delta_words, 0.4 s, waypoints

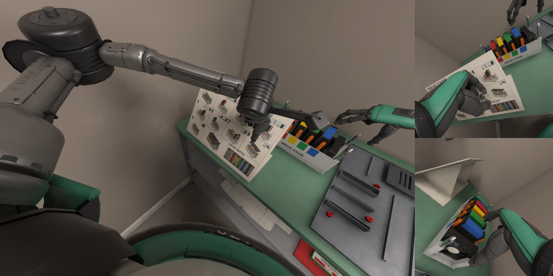R 512 361 328, -2 96 28, -67 -22 70, 96, tips 15 -12 123, 24 104 125, 6 106 126, -10 40 66, -21 39 59. L 149 326 283, 0 100 0, -52 0 -85, 9, tips 15 -30 124, 15 -63 125, 7 -44 75, -10 -41 66, -22 -39 59. Base. Head 17 49. Camera 566, -1 77 64, 100 1 0

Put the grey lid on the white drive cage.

R right 7 up 1 near 5 cw 3 close 2t500510502i500494501m500495500r500500500l500500500 L right 0 open 1t500500501i500500500m500500500r500500499l500500499 B500500500 E500499
